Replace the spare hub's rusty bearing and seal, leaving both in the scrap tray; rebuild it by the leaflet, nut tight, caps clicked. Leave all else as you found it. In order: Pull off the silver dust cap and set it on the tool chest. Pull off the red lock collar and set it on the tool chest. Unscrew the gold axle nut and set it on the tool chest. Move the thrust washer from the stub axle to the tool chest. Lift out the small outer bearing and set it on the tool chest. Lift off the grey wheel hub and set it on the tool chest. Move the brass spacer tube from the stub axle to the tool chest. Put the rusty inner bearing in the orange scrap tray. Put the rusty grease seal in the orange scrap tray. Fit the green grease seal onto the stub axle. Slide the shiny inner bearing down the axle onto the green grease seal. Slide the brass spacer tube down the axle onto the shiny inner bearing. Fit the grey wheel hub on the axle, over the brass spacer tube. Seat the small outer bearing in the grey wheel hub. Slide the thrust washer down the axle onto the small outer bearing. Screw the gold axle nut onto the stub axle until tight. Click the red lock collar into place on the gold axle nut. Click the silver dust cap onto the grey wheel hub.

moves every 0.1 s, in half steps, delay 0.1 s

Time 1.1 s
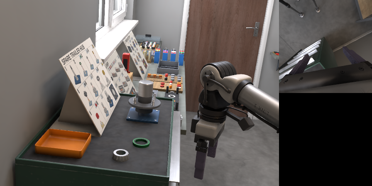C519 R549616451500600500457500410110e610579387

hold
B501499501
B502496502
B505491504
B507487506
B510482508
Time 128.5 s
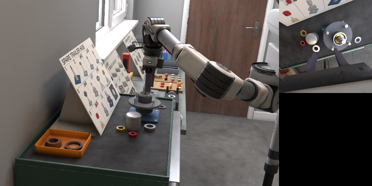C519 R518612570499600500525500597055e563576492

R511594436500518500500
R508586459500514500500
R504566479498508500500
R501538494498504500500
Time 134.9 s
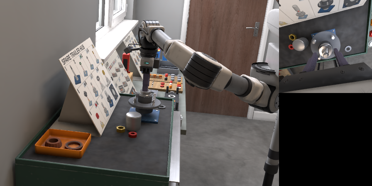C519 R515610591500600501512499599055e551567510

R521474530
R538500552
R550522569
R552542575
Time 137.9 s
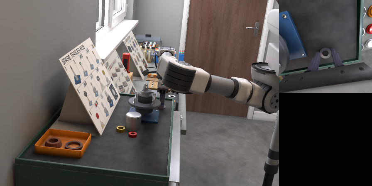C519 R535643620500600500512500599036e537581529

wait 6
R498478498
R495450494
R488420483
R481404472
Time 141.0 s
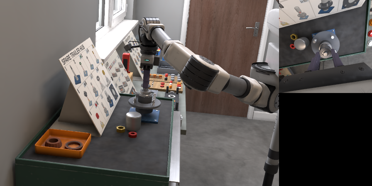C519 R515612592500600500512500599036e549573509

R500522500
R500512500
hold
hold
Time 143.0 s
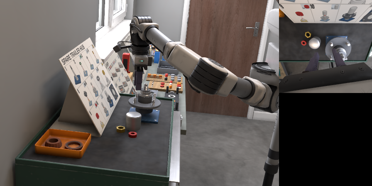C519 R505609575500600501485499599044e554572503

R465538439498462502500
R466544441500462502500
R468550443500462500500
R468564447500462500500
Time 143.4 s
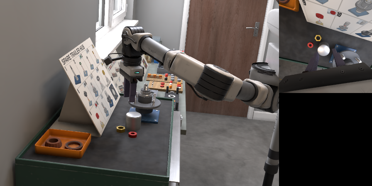C519 R497618561500600500456499590044e559576496

R473572453500464500500
R480570466500472500500
R490558483500480500500
R497536494
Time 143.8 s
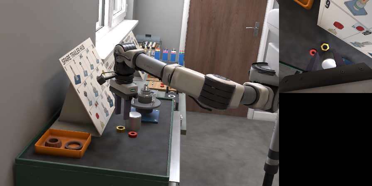C519 R493632554500600500439500579044e560582493

R500516498
R500502500
hold
hold
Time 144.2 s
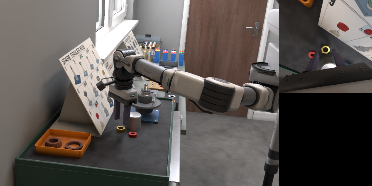C519 R493634554500600500438500579044e560583492

R500500500
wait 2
R500516500
R500530500
R500540500
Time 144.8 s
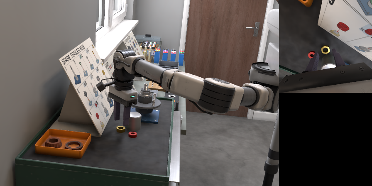C519 R493637554500600500438500579044e560584492

R500538500500500500460
R500526500500500500460
R500514500500500500460
hold
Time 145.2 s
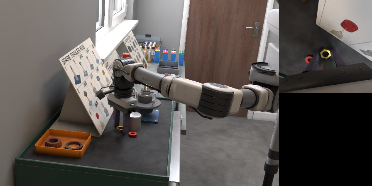C519 R493642554500600500438500579044e559586492

hold
hold
hold
R500500500500500500470
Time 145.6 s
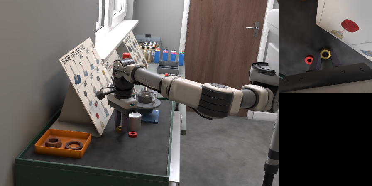C519 R493642554500600500438500579029e559587492

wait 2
R500474500500496500500
R500446502500490500500
R505412510500480500500e501460510
R512394521500470500500
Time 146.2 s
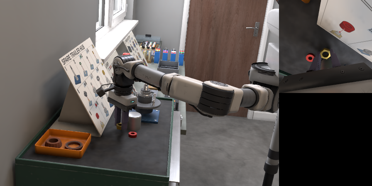C519 R493636554500600500435500576029e560582493

R520390534500464500500
R527398545500460500500
R532412557500458500500
R537424564500458500500
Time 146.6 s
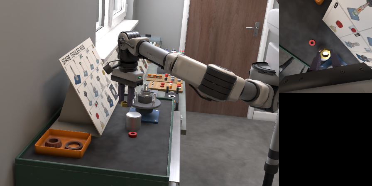C519 R497614562499600500418499557029e560570498

R544438576500460500500
R549450585500460498500e490458541
R554468595500462498500e474486541
R554486595500466498500e470496541
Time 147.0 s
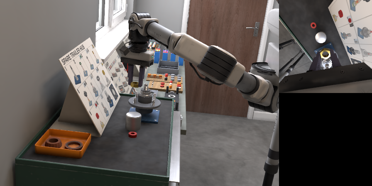C519 R507603577499600500405499531029e558561506

R545508578500474500500e477496533
R532522553502482500500
R517522524
R505512508
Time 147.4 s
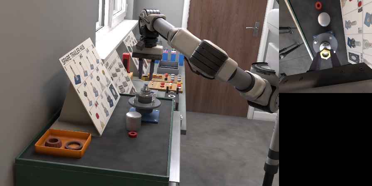C519 R515604591499600500401499515029e554561511

R498504500500500500500
hold
R500500502
hold
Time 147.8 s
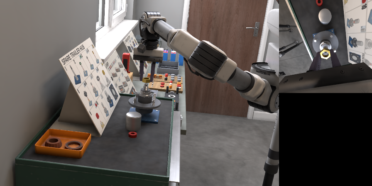C519 R515605591499600500401499515029e554561511

hold
hold
R500514498
R500526498
R500532498
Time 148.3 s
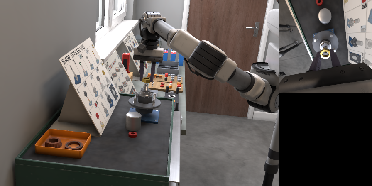C519 R515606592499600500401499515029e554561511

R500528500
R500520500
R500512500
hold
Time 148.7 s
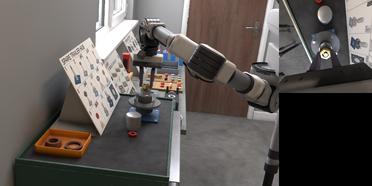C519 R515612592499600500401499515029e553564510

hold
R502502498500550500500
R502502498500600500500
R502502498498628500500
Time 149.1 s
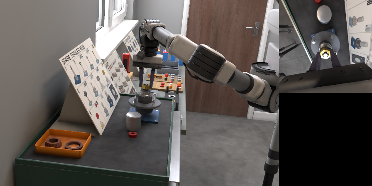C519 R515612592499600500406499535029e552567509

R502502498498630500500e476552501
R502504498500632500500
R502502498500632500500e492518501
R502504498498630500500
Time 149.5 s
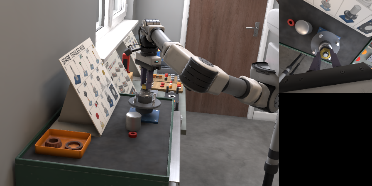C519 R515612592500600501468499595029e548575509

R502504500498630500500e502496500
R502502498498632500500e498506500
R502504498500632500500e504492500
R502502498498632500500e500502498
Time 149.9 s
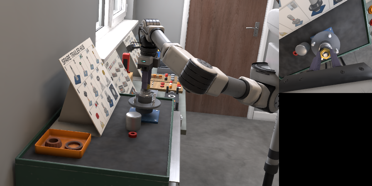C519 R515612592500600500554500584029e548575509

R502502500498630500500e504490500
R502502500500632500500e500504498
R502502500500632500500e502498498
R502502500500632502500e500504498
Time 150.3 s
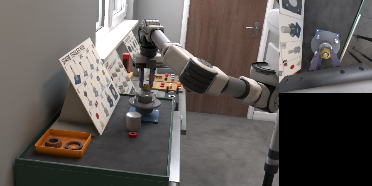C519 R515612592500600500600500510029e548575510

R502502500500630502500e502496500
R502502500500632500500e500502500
R502502500500632500500e498506500
R502502500500632502500e500504498
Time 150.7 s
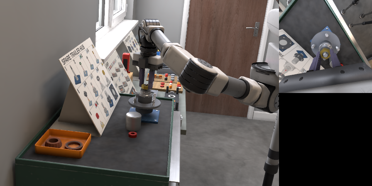C519 R515612592500600500577500437029e548574510

R502502500500630502500e500502498
R502502500500630500500e504494498
R502502500500628500500e500502500
R502502500500614500500e506490497
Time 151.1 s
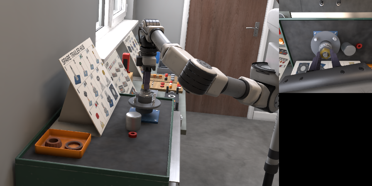C519 R515612592500600500488500401029e548574510

R502502500500590500513
R502502498500556500500
R502502498500528500500
hold
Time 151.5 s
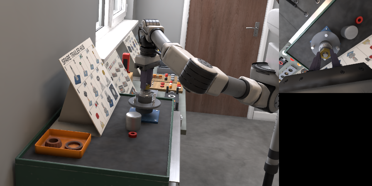C519 R515612592500600500439500421032e548575510

hold
hold
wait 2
R500500500500452500500
R500500500500402500500e516460500
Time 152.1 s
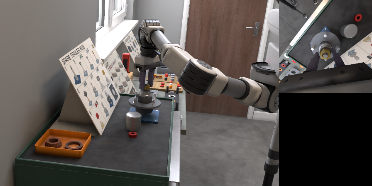C519 R515613591500600500438500421042e548574509

R500500500500372500500
R500498500500370500500
R500500500500370500500e508482501
R500500500500370500500e502496500
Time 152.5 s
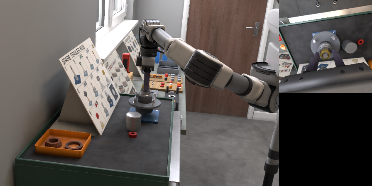C519 R515612591500600500520500402042e552566509

R500500500500370500500e498506498
R500500500500370500500e502496500
R500500500502372502500e502500498
R500500500500372502500e500504498
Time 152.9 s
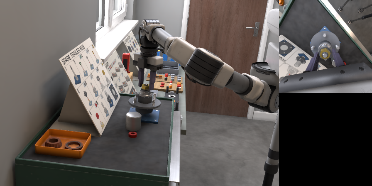C519 R515613591500600500589500454042e552566509

R500500500500370500500e500500500
R500500502502370500500e500500500
R500500500502370500500e502496500
R500500500500370500500e498506498
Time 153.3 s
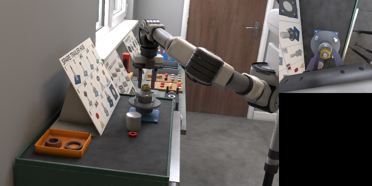C519 R515613592499600500591501541042e552566509

R500500500500370500500e500500500
R500500500500370500500e498504500
R500498500500370500500e504494500
R500498500500370500500e500502498
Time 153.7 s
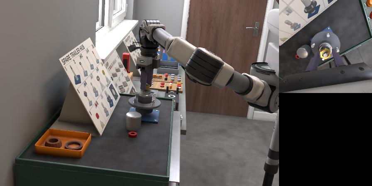C519 R515613591500600500525500597042e552566509

R500500500500370500500e498502500
R500500500500372500500e498502500
R500500500500372500500e502498500
R500500500500374500500e502498500
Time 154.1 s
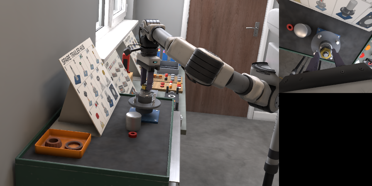C519 R515612591500600500440500580042e552566509

R500500500500390500500
R498500500500412500460
R500500500500446500460
R500500500500474500460
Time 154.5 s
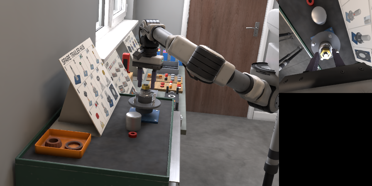C519 R515612591500600500402500522042e554562510

R500500500500492500462
hold
hold
R502500500500502500500
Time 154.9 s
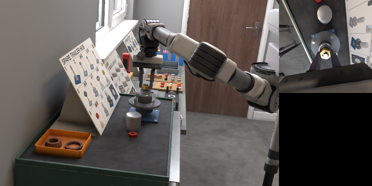C519 R515612592499600500401499516029e554562510

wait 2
R502500500500550500500e487526495
R502500500500600500500
R502500500500628500500
R502500500500630500500
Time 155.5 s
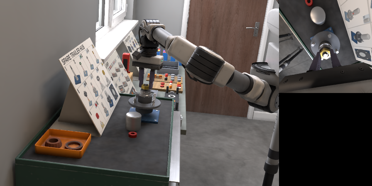C519 R515612592499600500417499555029e551568509

R502500500500632500500
R502500500500632500500e488530501
R502500500500632500500e494516501
R502500500500632500500e500500500
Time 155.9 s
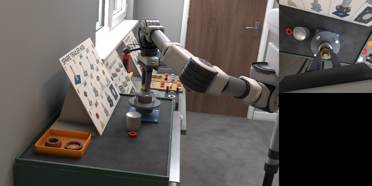C519 R515612592500600500491500600029e548574510

R502500500500632500500e500500500
R502500498500630500500e498506500
R502500498500630500500e500502500
R502500498500632500500e500500500
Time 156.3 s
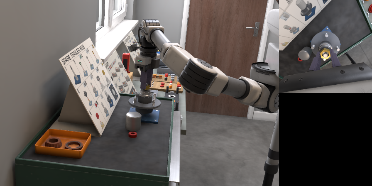C519 R515612592500600500572500569029e548575510

R502500500500632502500e502494500
R502500500500630502500e500500500
R502500498500630500500e502496500
R502500498500632500500
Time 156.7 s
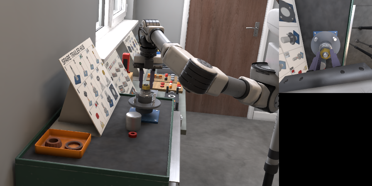C519 R515613592500600500600500498029e548574510

R502500498500632502500e502498498
R502500498500632502500e500500500
R502500498500630502500e506488497
R502500498500630500500
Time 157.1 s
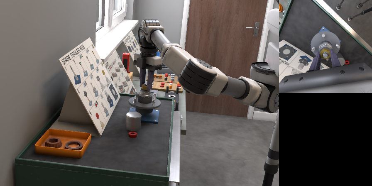C519 R515613592500600500551500414029e548575510

R502500498500630500500e502498500
R500500500500628500500e500500500
R502500500500610500500
R502500500500588500513
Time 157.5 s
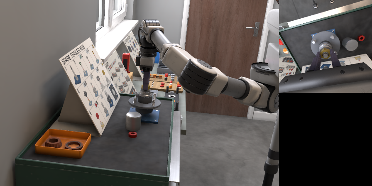C519 R515613592500600500466500406029e548576510

R502500500500554500500e498508500
R502500498500526500500e506490497
hold
hold
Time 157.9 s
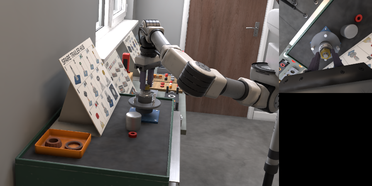C519 R515613591500600500437500422042e548575510

hold
hold
hold
R498500500500450502500
R498500500500400502500
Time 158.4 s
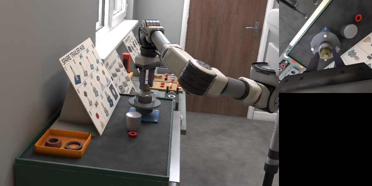C519 R515613591500600500439500421042e548575509

R500500500500374500500
R502498502502372500500
R500500500502370500500e514472499
R500500500502370500500e510480499
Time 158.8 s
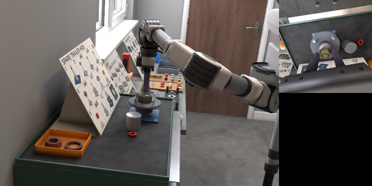C519 R515613592499600500520500402042e552567509

R500500500502370500500e502498500
R500500500500370500500e502494502
R500500500500370500500e496508500
R500500500500370500500
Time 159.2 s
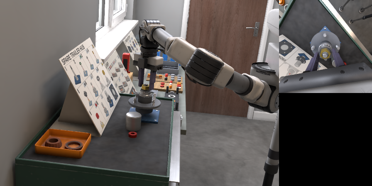C519 R515613591499600500584501445042e552566509

R500500500502370500500e498504500
R500500500500370500500e500502498
R500500500502372500500e496510498
R500500500500372500500e502496500
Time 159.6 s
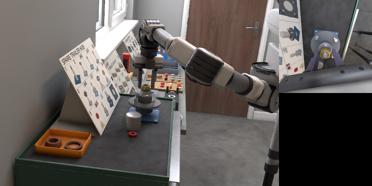C519 R515613591500600500591500542042e552566509

R500500500500370500500e500500500
R500500500500370500500e498504500
R500500500500370500500e500502500
R500500500500370500500e500500500
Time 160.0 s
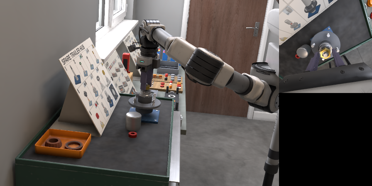C519 R515613591500600500524500597042e552567509

R500500500500370500500e502494500
R500500500500370500500e498504498
R500500500500370500500e504496498
R500500500500374500500e500504498
